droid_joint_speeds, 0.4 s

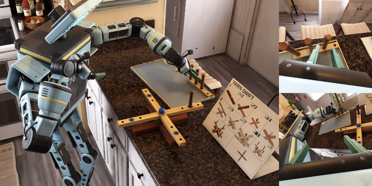R joints 74 50 -16 138 -69 71 34, 281 -115 410, 18 90 -40, 86 -35 -39, 110. L joints 102 56 -105 87 -135 56 75, 637 449 121, 67 31 -67, 41 -91 -2, 36. Torso joints 509. Base. Camera 982 -1272 1209, -31 75 -58, 92 39 1

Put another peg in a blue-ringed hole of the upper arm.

[0.00, 0.00, 0.00, 0.00, 0.00, 0.00, 0.00, 0.00, -0.14, -0.17, 0.01, -0.37, 0.04, -0.18, -0.07, 0.68, 0.000, 0.000, 0.000, 0.000]
